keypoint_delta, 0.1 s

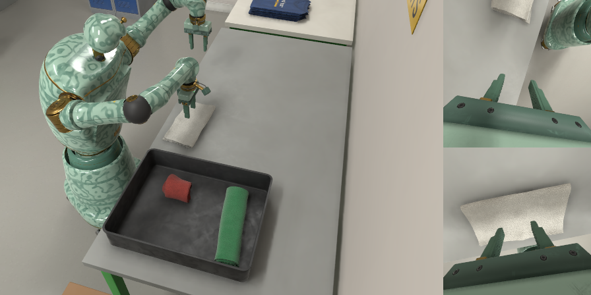R -122 984 1156, 0 100 0, -30 0 -95, 56. L -95 863 1449, -1 100 -1, -96 0 27, 51. Base. Camera 1063, 1 72 69, 100 -1 0

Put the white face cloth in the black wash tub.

R502502503504499501498500503 L500498503500499502500499503 B500500500
